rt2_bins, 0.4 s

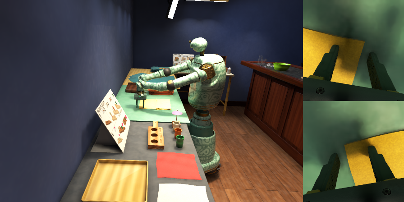R 613 -119 16, 1 0 -100, -100 2 -1, 47. L 617 111 15, -1 0 -100, 100 0 -1, 47. Base. Camera 534 1859 691, -1 -94 -33, -100 0 4

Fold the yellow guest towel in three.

0 127 128 126 128 127 128 147 127 128 128 128 128 129 147 128 128 128
